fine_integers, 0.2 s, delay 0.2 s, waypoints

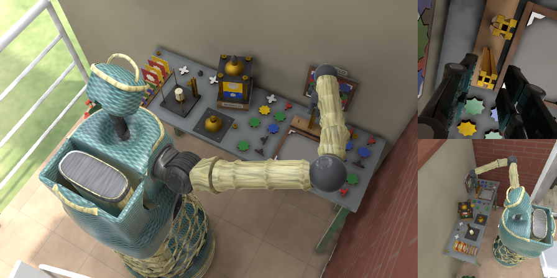R 647 -522 168, 0 0 -100, -100 -1 0, 34. Base. Camera -401 -694 1678, 40 29 -87, 49 -87 -6
64714,-52198,16791,-22280,22128,42,3447,0,0,0

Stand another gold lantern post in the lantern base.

64680,-52236,14297,-22115,22278,10,3447,2,0,1
